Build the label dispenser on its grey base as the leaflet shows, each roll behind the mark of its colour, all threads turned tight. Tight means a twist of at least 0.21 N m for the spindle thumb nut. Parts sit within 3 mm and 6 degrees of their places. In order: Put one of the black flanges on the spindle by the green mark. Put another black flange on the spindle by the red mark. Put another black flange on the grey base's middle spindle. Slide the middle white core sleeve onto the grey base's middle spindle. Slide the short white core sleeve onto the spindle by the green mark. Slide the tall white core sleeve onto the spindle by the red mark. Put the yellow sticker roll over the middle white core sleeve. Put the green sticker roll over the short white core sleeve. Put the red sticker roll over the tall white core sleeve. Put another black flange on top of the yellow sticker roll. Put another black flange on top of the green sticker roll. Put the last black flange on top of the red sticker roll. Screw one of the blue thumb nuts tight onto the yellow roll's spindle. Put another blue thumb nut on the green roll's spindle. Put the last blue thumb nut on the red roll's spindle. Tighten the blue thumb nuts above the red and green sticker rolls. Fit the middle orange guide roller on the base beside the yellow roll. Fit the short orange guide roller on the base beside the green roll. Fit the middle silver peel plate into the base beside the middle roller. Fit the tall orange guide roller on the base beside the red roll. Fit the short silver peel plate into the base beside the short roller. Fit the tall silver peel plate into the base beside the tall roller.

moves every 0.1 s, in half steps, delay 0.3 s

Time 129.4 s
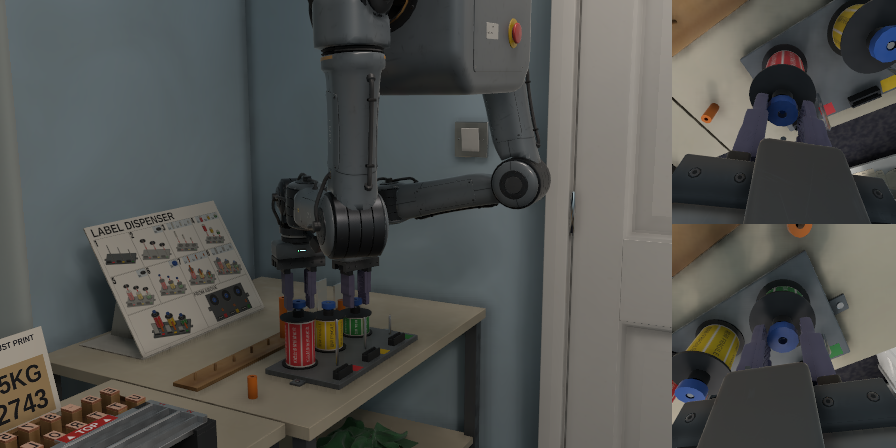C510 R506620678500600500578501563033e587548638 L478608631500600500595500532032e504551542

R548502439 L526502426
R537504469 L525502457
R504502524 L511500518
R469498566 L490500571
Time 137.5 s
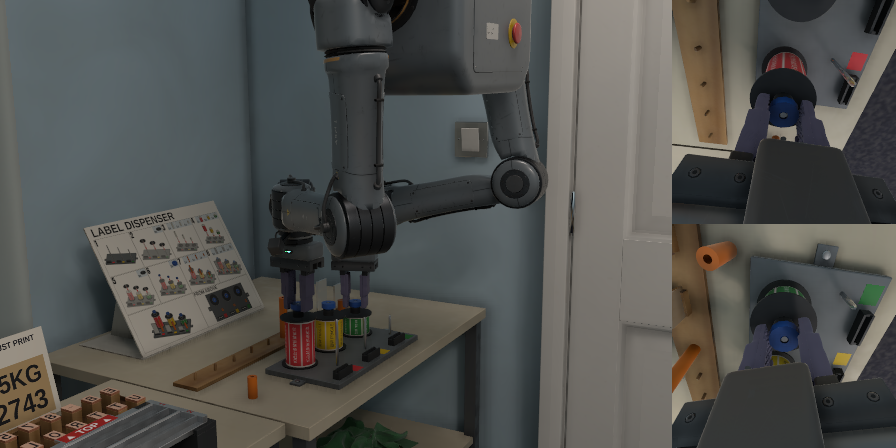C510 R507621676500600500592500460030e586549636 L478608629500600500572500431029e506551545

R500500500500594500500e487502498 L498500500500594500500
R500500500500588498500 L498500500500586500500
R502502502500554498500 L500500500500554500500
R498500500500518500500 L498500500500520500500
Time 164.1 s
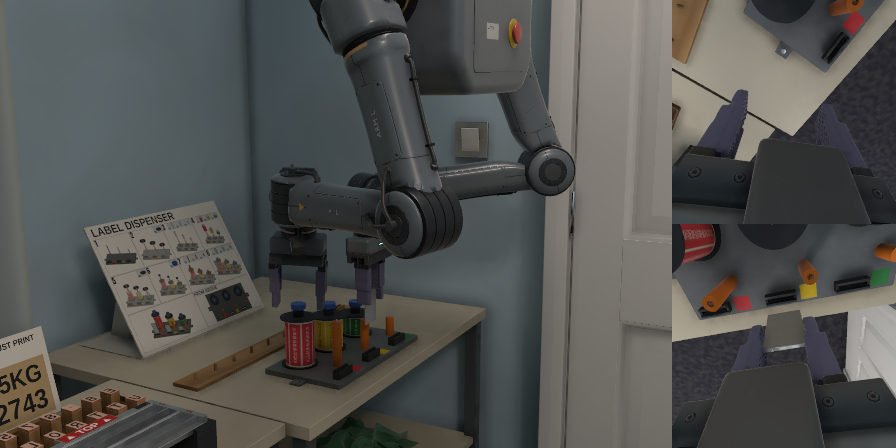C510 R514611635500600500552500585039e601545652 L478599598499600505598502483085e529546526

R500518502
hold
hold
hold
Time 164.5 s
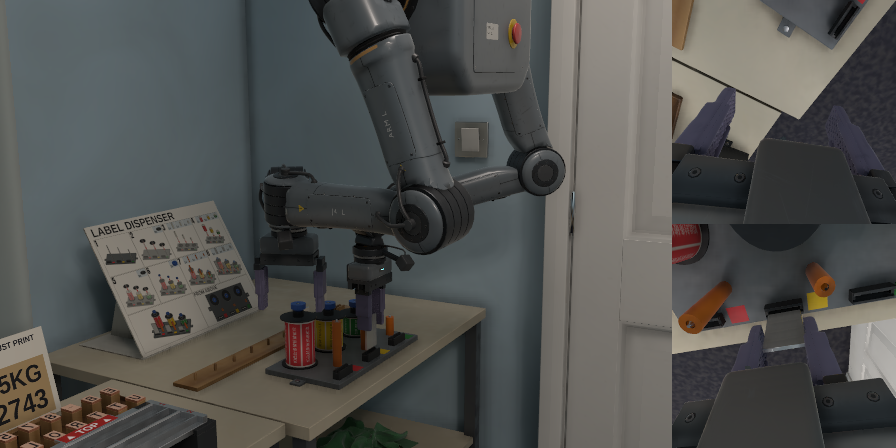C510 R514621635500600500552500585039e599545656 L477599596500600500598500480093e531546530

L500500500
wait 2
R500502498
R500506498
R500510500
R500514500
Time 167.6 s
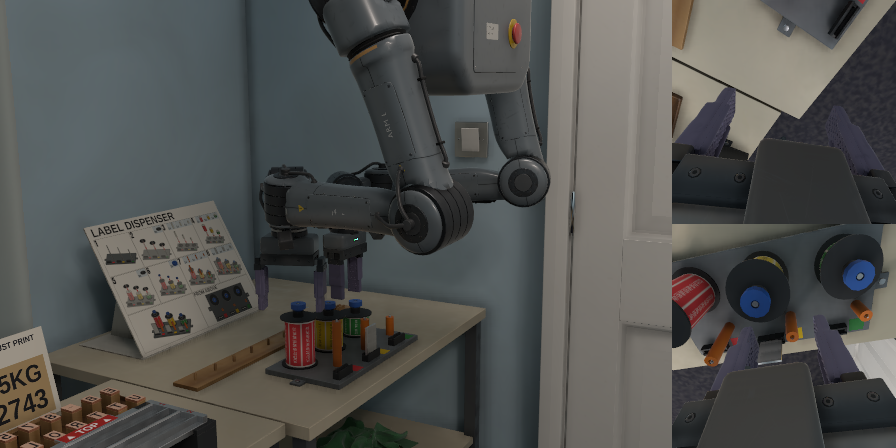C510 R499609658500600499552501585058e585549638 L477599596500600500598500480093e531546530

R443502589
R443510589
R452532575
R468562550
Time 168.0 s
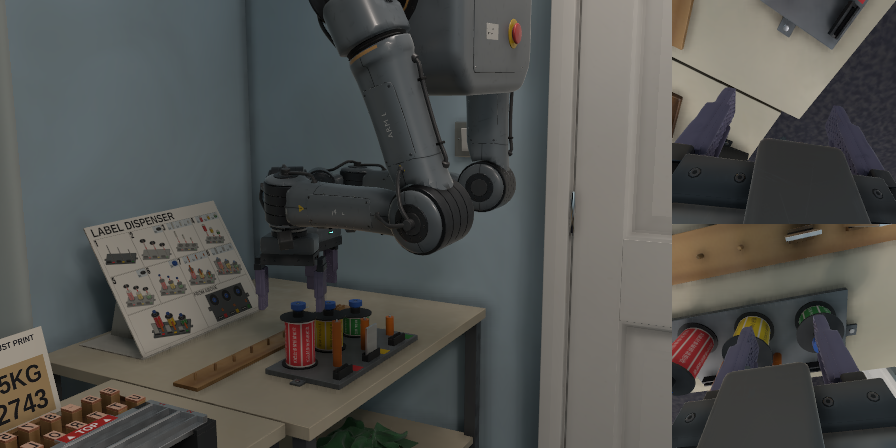C510 R487609676501600499552500585058e571551641 L477599596500600500598500480093e531546530

R486572527e488494557
R497562509
R500540502
hold
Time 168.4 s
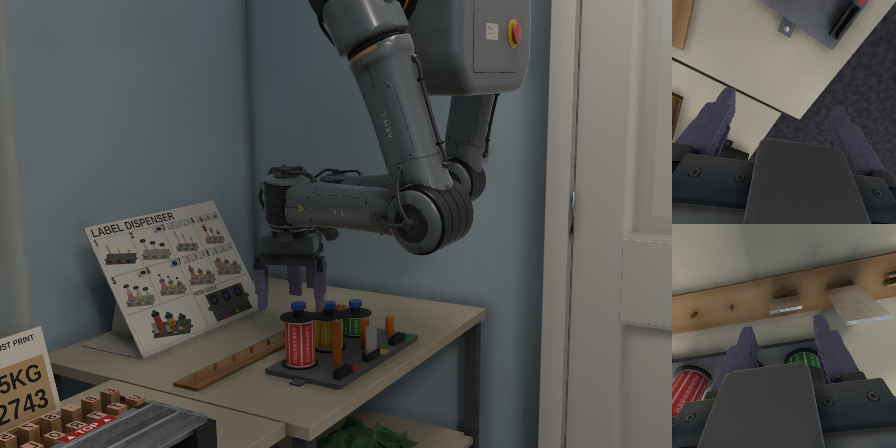C510 R478620690501600500552500585058e558550656 L477599596500600500598500480093e531546530

hold
hold
hold
R500518498
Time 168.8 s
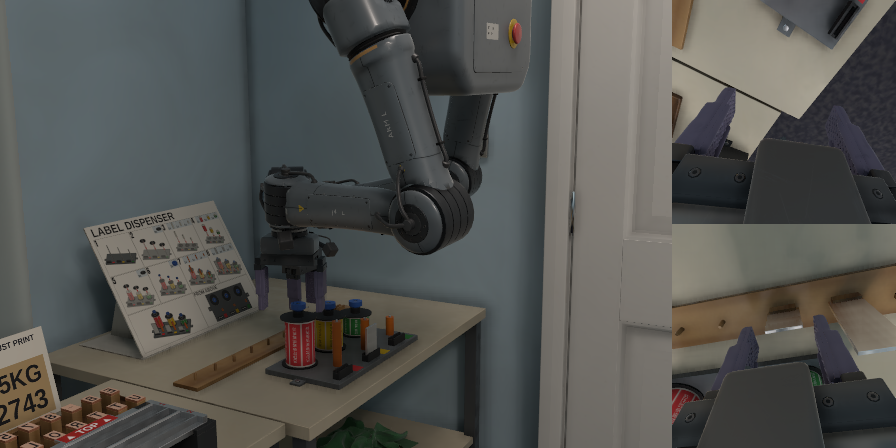C510 R478625691500600500552500585058e558549659 L477599596500600500598500480093e531546530

R498532498500500502460
R500530500500500500460
R500520502500500500460
R500510500500500500460
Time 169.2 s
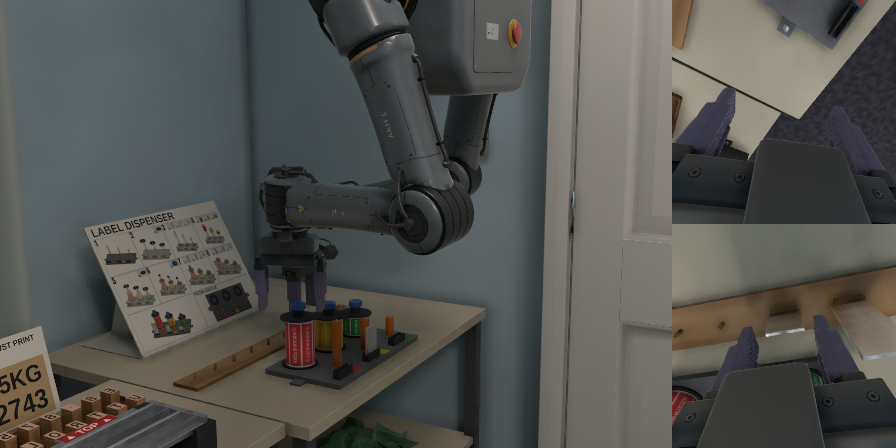C510 R478629690500600500552500585058e558549660 L477599596500600500598500480093e531546530

R500504500500500500460
hold
hold
hold
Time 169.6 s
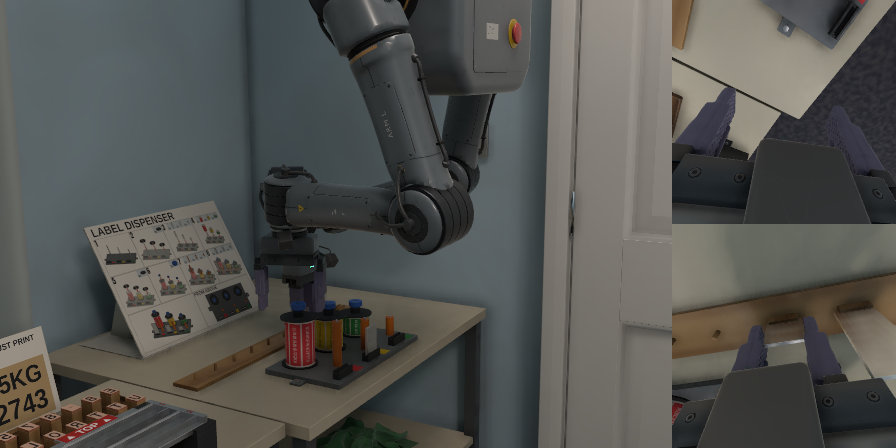C510 R478631691500600500552500585039e557549661 L477599596500600500598500480093e531546530

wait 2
R502486498
R502464498
R502436498
R509418494
R535426478
R562446461
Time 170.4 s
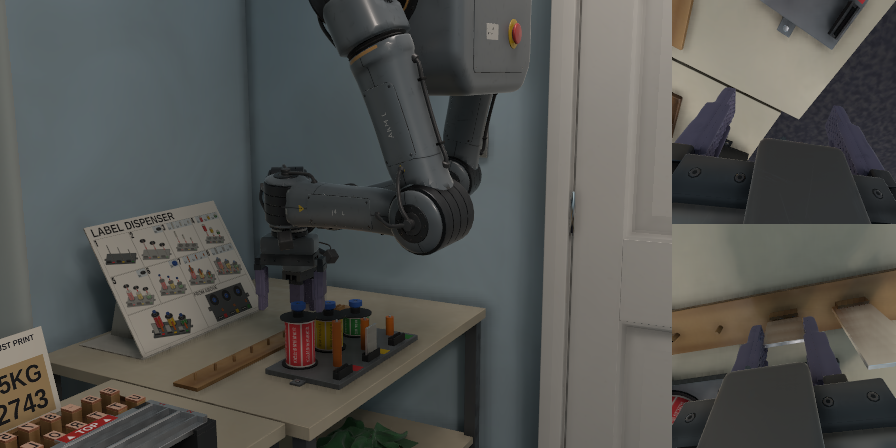C510 R478625690500600500552500585039e559550658 L477599596500600500598500480093e531546530

R580466449
R584480447
R586486446
R586488446
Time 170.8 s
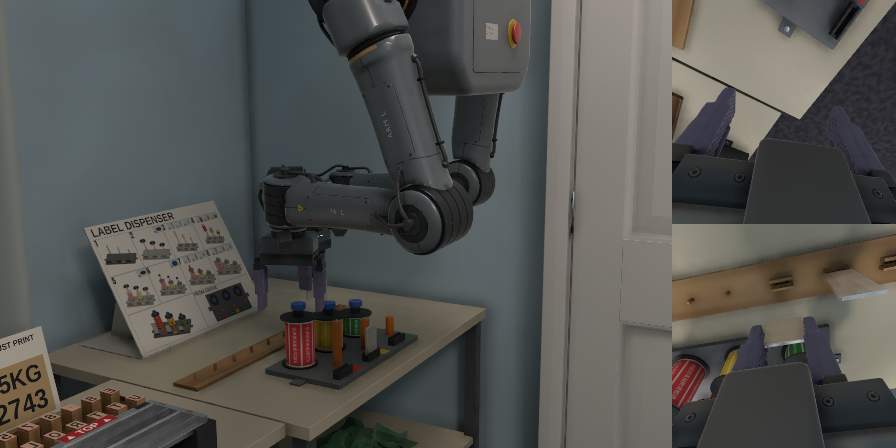C510 R487611684499600500552500585039e568551644 L477599596500600500598500480093e531546530

R586488446
R586488446
R586492446
R580502447500500500500
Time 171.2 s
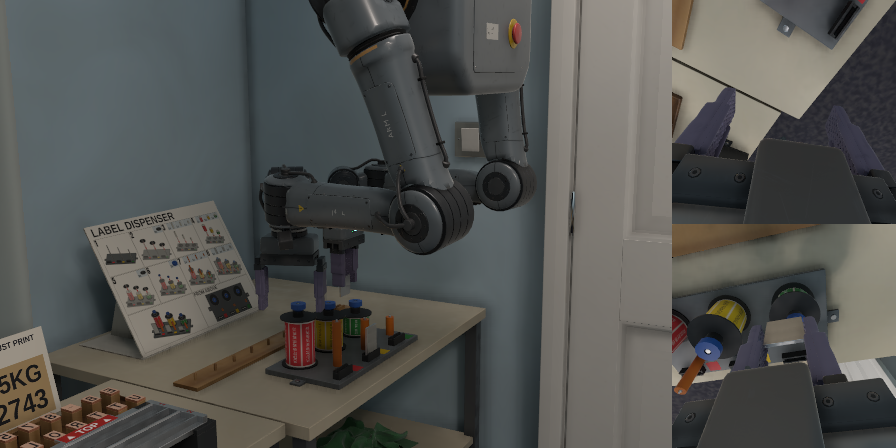C510 R506608672500600500552500585039e587548632 L477599596500600500598499480093e531546530

R562528459
R542554472
R520570486
R506574497
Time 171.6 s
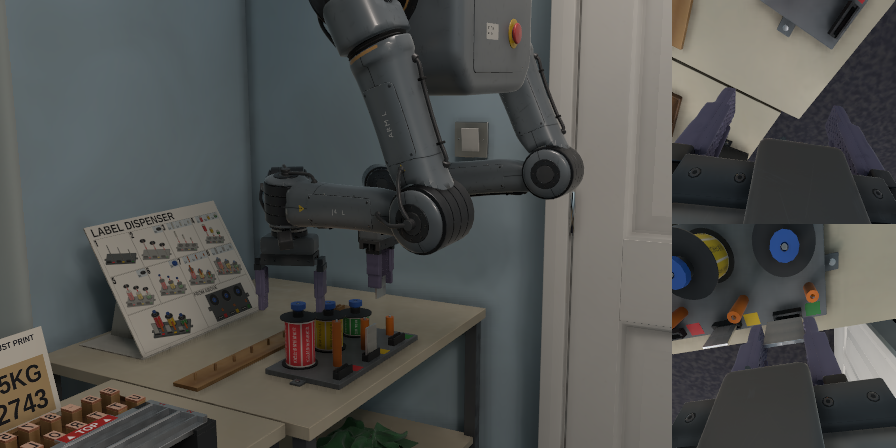C510 R522606662500600500552500585039e603542628 L477599596500600500598499480093e531546530

R500556500e498502557
R500534500
hold
R500504500
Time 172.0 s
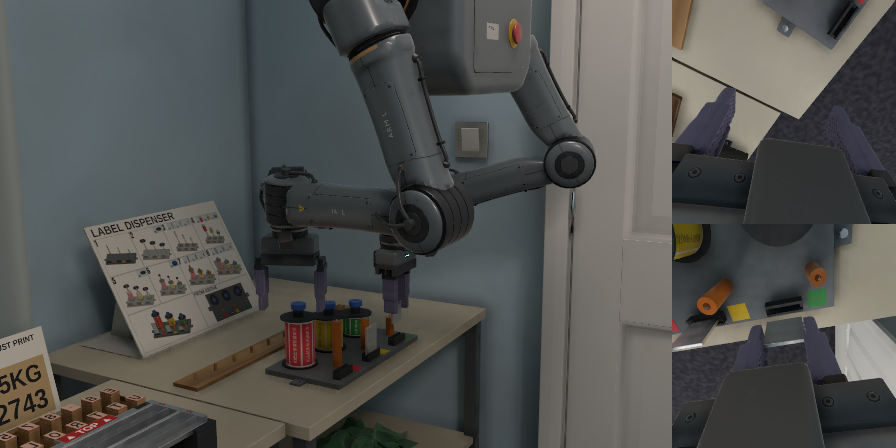C510 R528622658500600500552500585039e611539647 L477599596500600500598500480093e531546530

hold
hold
hold
hold
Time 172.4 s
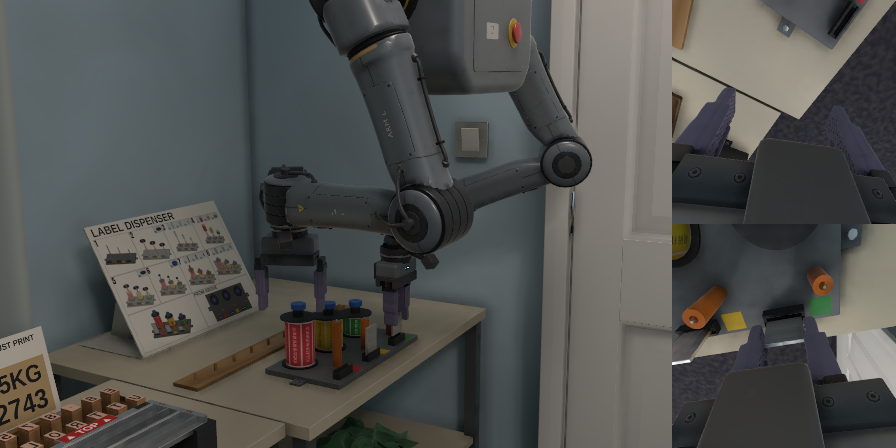C510 R528625658500600500552500585039e611539649 L477599596500600500598500480093e531546530

R500508500
R500516500
R500518502
R500518500
R500514500
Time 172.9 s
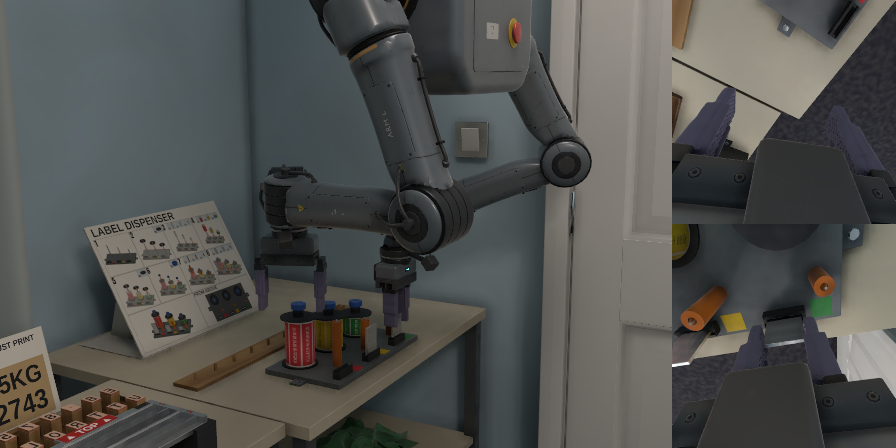C510 R528627658500600500552500585039e611540650 L477599596500600500598500480093e531546530

R500510500
hold
hold
R500502500500500500513 L491500485
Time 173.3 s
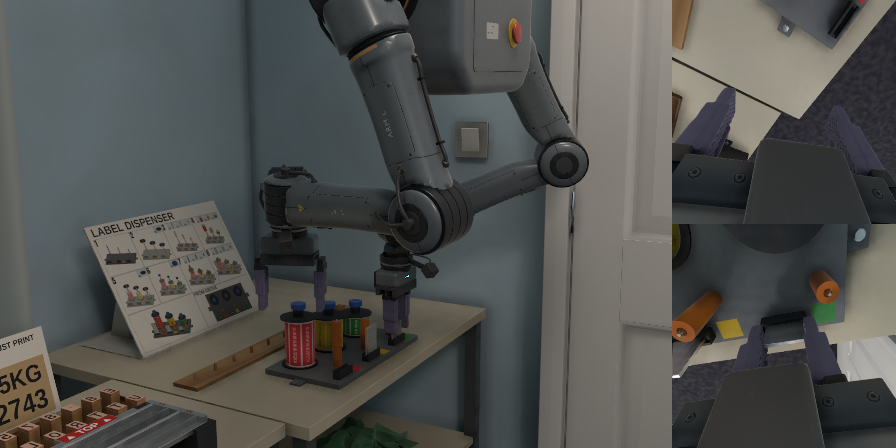C510 R528630659500600500552500585039e610540652 L477599596500600500598500480093e531546530

L483500471
L480500465
L480500467
L488500480
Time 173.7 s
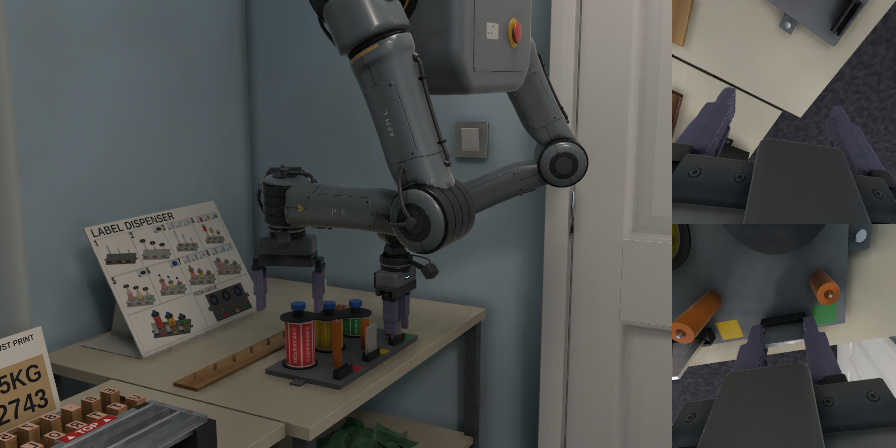C510 R528630659500600500552500585039e610540652 L476599594500600500598500480093e532545530

R500496500
R498480502
R495464505500500500506
R478448524
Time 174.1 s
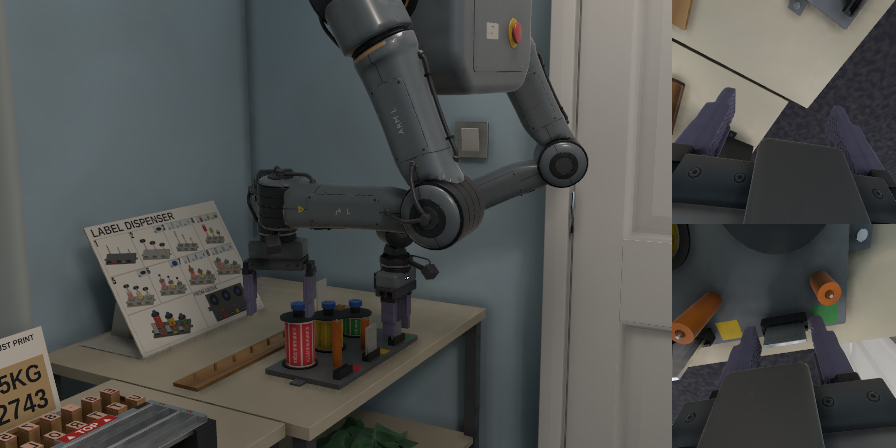C510 R528630658500600500552500585052e610540652 L473599588500600500598499480093e535544530

R458440548
R444450565
R440464572
R436470576
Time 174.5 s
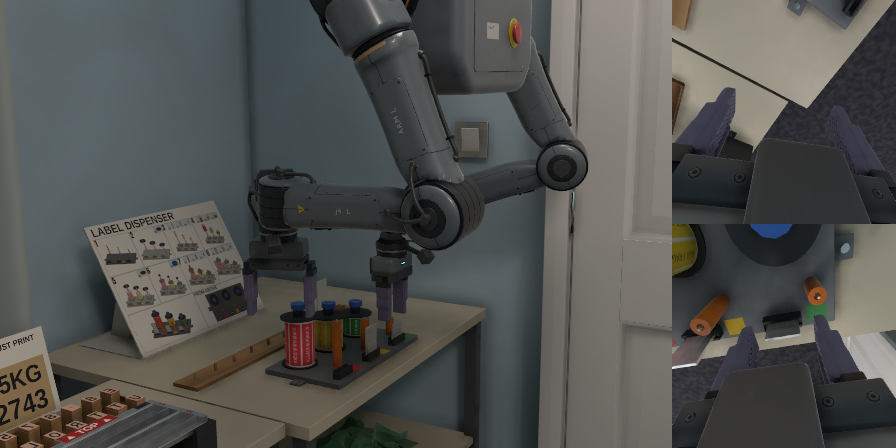C510 R525621662500600500552500585058e609541645 L473599588500600500598500480093e535544530

R436472576
R436472576
R437472578
R435474579
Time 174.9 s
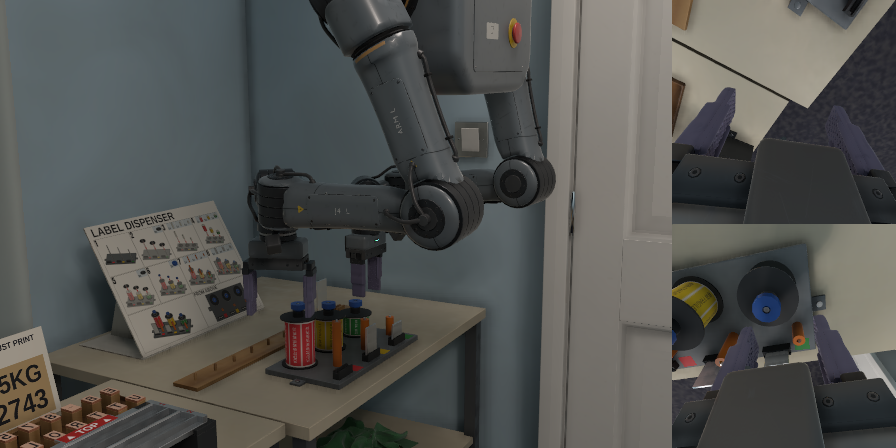C510 R511613678500600500552501585058e588548634 L473599588500600500598500480093e535544530

R436478576
R440492572
R448510564
R469528540 L500500500
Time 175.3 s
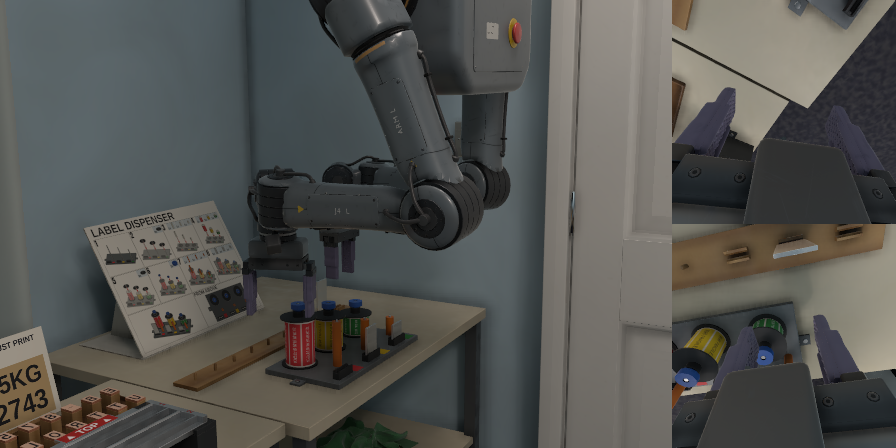C510 R497607695500600500552501585058e568551640 L473599588500600500598500480093e535544530

R488536514
R500526500
hold
hold
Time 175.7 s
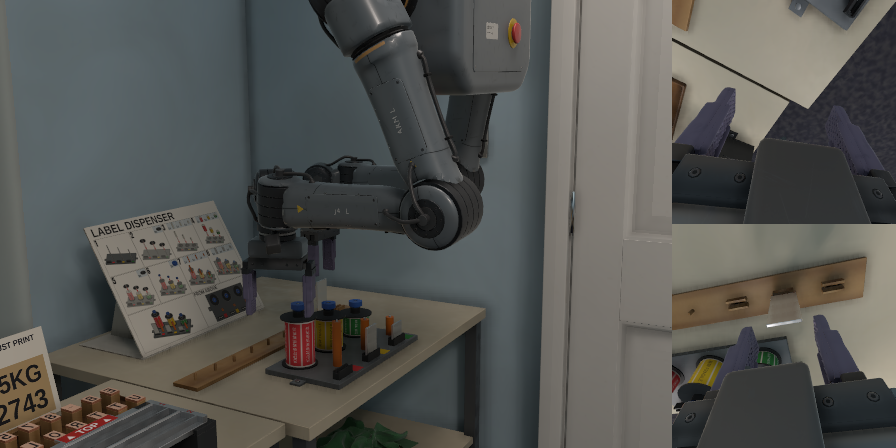C510 R488612707500600500552500585058e558550656 L472599588500600500598500480093e535544530

hold
R500522498
R498542498500500500460
R500538502500500500460
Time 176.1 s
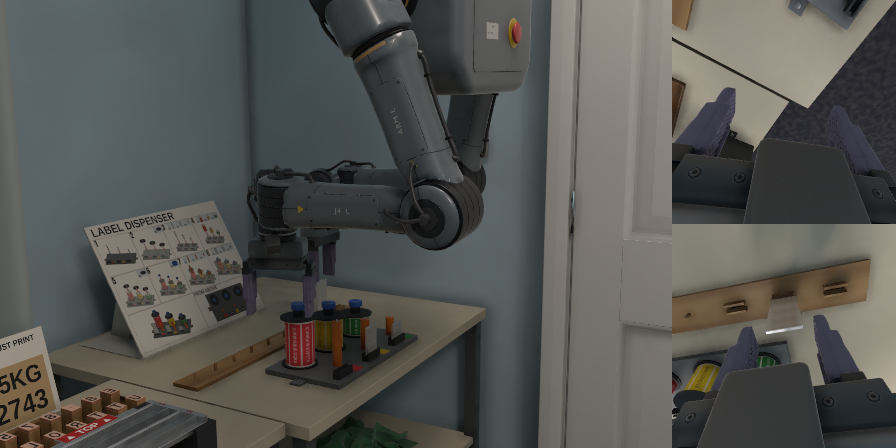C510 R488613706500600500552500585058e559550656 L473599588500600500598500480093e535544530

R500522502500500500460
R500510500
R500502500500500500460
R500500500500500500460
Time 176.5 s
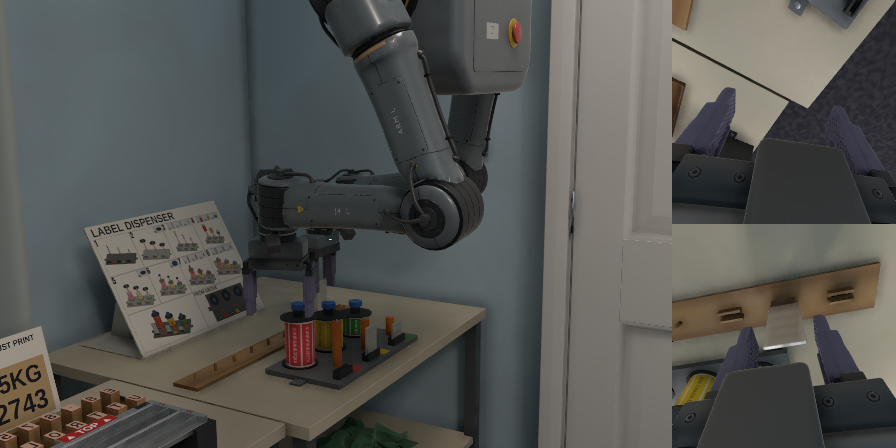C510 R488620706500600500552500585053e560549660 L473599588500600500598500480093e535544530

hold
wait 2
R500482500
R500458500
R498430498
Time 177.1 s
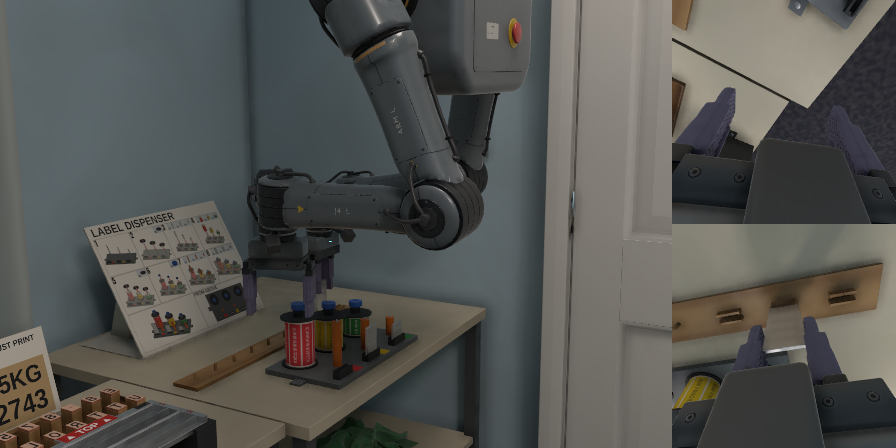C510 R488620706500600500552500585040e560549660 L473599588500600500598500480093e535544530

R499412496500500502500
R502412477503500508500
R504426453506500513500e505502426
R504452430510500521500e544504429
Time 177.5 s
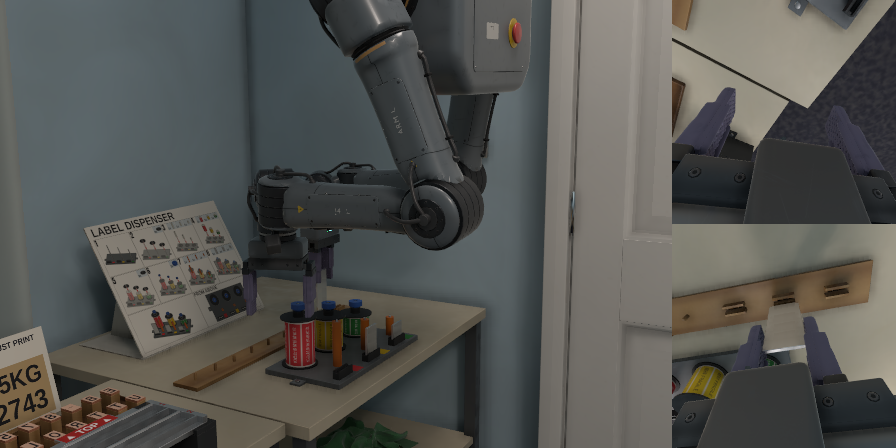C510 R488609706499600500552500585040e557550652 L473599588500600500598500480093e535544530

R504476418513500526500e588504448
R506488408511500527500e613500474
R507490401504500524500e618492501
R506492397499498516500e599486511
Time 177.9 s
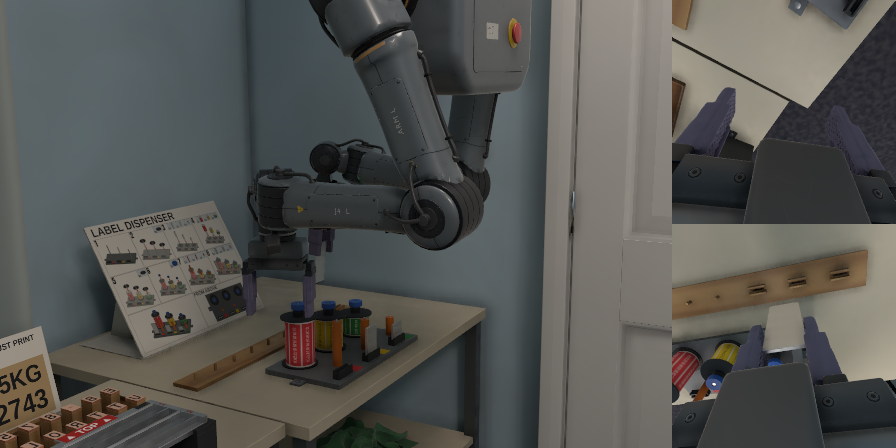C510 R488595695487599506552502585040e566551638 L472599588500600500598500480093e535545530

R508492395494498511500e577486513
R509494393491498506500
R511494392489498504500
R512494394488498502500
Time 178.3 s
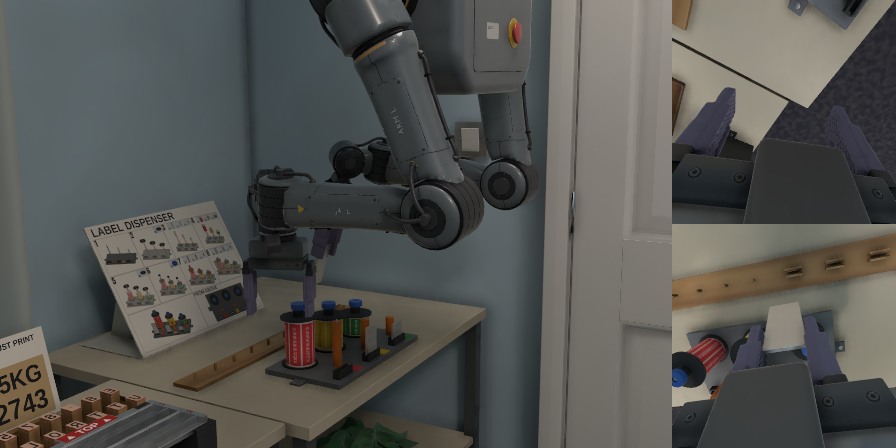C510 R490593676474596510552505585040e585549640 L473599588500600500598500480093e535544530

R514492394488498500500
R514494396491498495500
R514494396494498489500
R515494402497500480500
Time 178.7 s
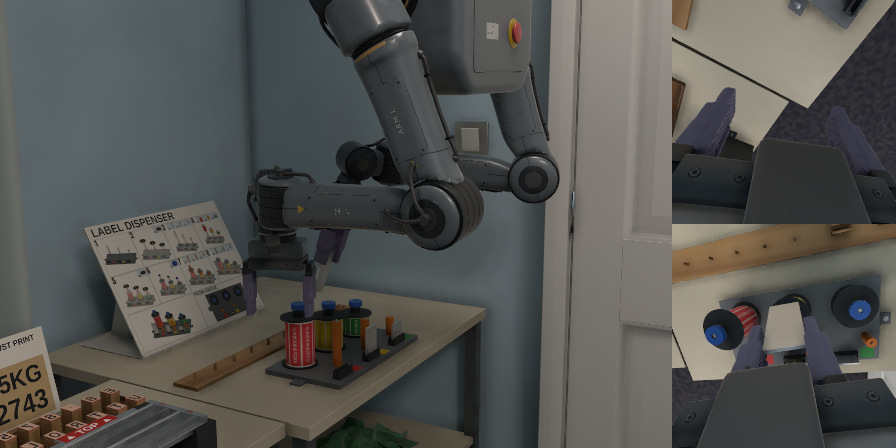C510 R492591653470595503551513585040e596547644 L473599588500600500598500480093e535544530

R517496402499500474500e452516458
R518508405501500469500e447514453
R518524416503500469500e448510460
R512554443502500479500e461506489
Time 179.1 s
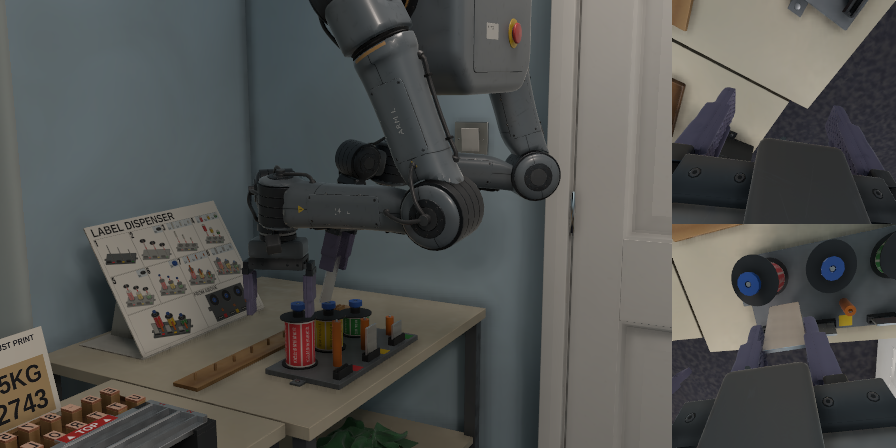C510 R496590628481598498552512585040e591548646 L473599588500600500598500480093e535544530

R505578471500500490500
R505588493
R502582500
R500558502500500500500
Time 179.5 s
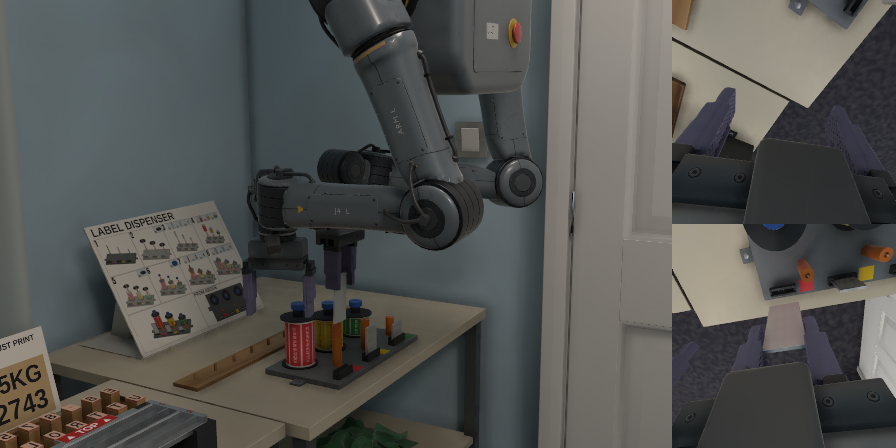C510 R499598612499600500553500585040e582550644 L472599588500600499598500480093e535544530

R498534502
R500516500
hold
hold
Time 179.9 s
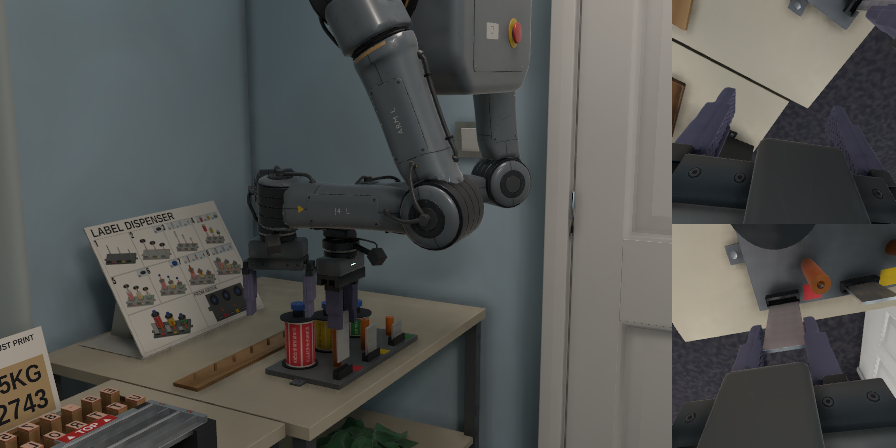C510 R499613612501600500553500585040e579550650 L473599588500600500598500480093e535544530

hold
R500500500
R500504500
R500508500
R498512500
